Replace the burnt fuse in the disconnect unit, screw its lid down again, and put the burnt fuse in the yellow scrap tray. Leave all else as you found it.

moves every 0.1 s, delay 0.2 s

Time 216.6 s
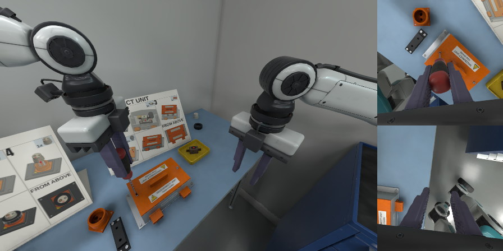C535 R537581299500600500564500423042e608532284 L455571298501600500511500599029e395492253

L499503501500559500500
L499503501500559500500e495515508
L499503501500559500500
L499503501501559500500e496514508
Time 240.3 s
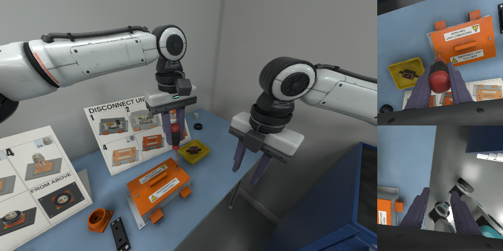C535 R537581299500600500564500423042e608532284 L486570324499600502422500438029e425513282

L500499499500442500500e503492497
L499500499500442500500
L500500500500442500500e503491497
L500500500499442500500
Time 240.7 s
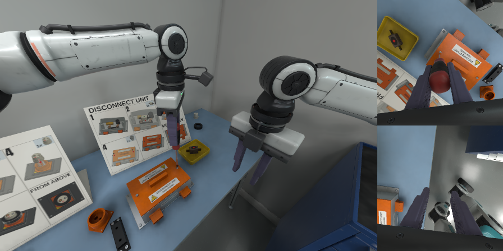C535 R537581299500600500564500423042e608532284 L486569324498600500500500400029e426510281

L500499500500442500500e502492496
L500500500500442500500
L501499499500442500500e502490495
L501500500500442499500
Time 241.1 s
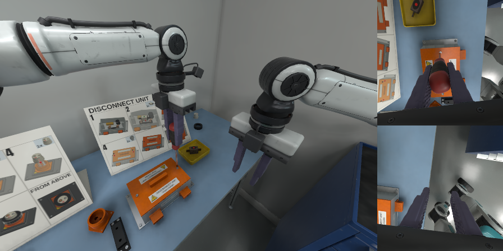C535 R537581299500600500564500423042e608532284 L486569324498600499578500437029e427506279

L500500500500442500500e502489494
L500500500500442500500
L501499500500442500500e503488493
L500500500500442500500
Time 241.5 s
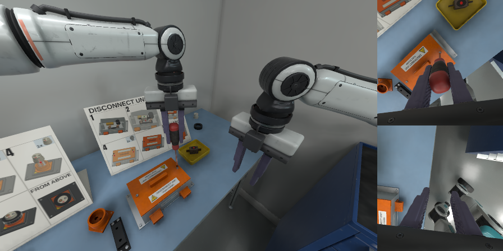C535 R537581299500600500564500423042e608532284 L486570324500600498598500521029e428502277

L500500500500442500500e504487492
L500500500500442500500
L500499500500442500500e507487491
L500499500500442500500
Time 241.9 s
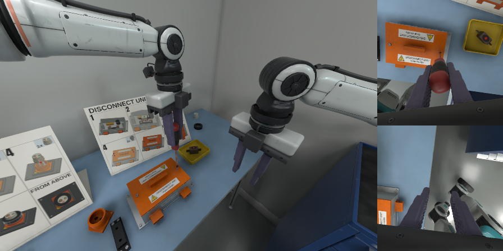C535 R537581299500600500564500423042e608532284 L486570324501600499544500590029e430497274

L500500501501446500500
L500503500501467500500e506492494
L500506500500493500500
L500504500500523500500
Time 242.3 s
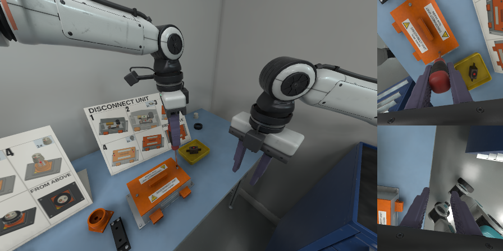C535 R537581299500600500564500423042e608532284 L486570324502600501465500594029e433492271

L500504500500547500500e491511508
L499503500500557500500e491513509
L499503501500559500500
L499503501500559500500e493514509
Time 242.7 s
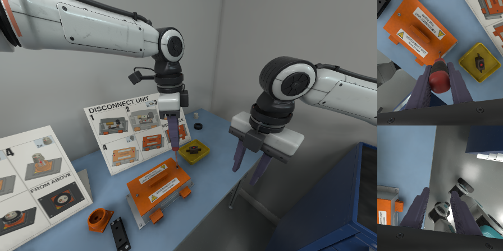C535 R537581299500600500564500423042e608532284 L486571324502600500508500600029e432493272

L499503501500559500500
L499503501500559500500e495513508
L499503501500559500500
L499503501500559500500e497512506
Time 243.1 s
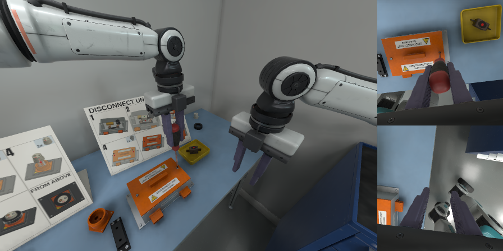C535 R537581299500600500564500423042e608532284 L486571324501600498583500556029e429499276

L499503501500559500500
L500503501501559500500e497510505
L500503501501559500500
L500503501500559500500e497510504
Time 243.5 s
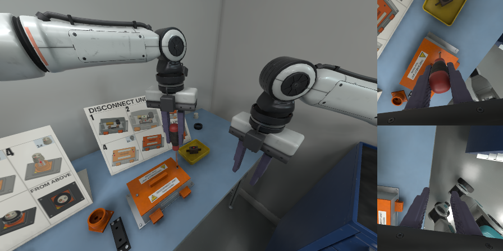C535 R537581299500600500564500423042e608532284 L486571324499600498596500471029e428504279

L500503501500559499500
L500503501500559499500e496509504
L500503501500559499500
L500503501500559500500
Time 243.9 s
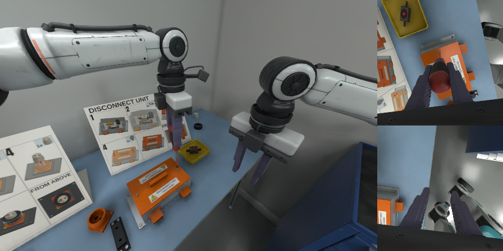C535 R537581299500600500564500423042e608532284 L486571324498600499537500407029e427508280

L500503501500559500500e497508503
L500503501500559499500
L500503500500559499500e493509502
L500503500500559499500
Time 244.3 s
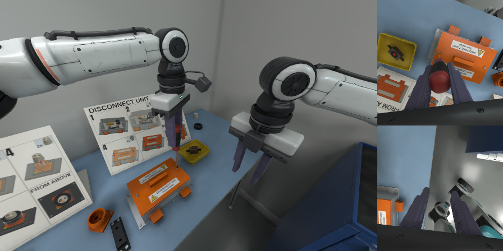C535 R537581299500600500564500423042e608532284 L486571324498600501451500413029e426512282

L500502500500555500500e496508502
L500499501500535500500
L500496501499508500500
L499496501499477499500
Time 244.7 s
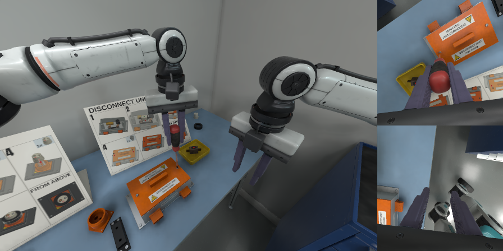C535 R537581299500600500564500423042e608532284 L486570324499600502403500476029e424514282

L499498500500454500500e502492498
L499499500500444501500
L500500499500442500500e504491498
L501500500500442500500
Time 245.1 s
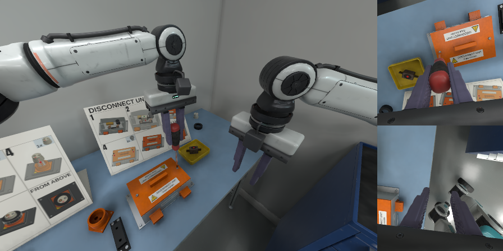C535 R537581299500600500564500423042e608532284 L486570324499600501422500438029e425514282

L500499500500442500500e503492497
L500500499500442500500
L500500499500442500500e502492496
L500500499500442500500
